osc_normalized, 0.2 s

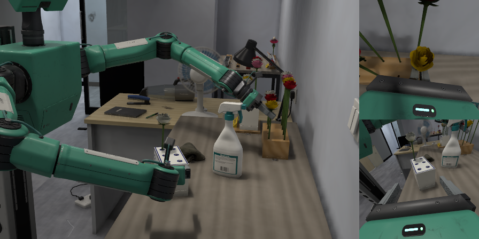R 602 -225 137, -24 94 -25, 97 25 2, 110. L 870 324 171, 81 -5 -59, -5 -100 1, 4. Base. Camera 931 -1321 630, -24 93 -29, 97 26 1

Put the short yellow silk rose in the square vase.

[0.000, 0.000, 0.000, 0.000, 0.000, 0.000, -1.00, 0.006, 0.006, 0.176, 0.003, 0.003, -0.004, 0.89, 0.000, 0.000, 0.000]
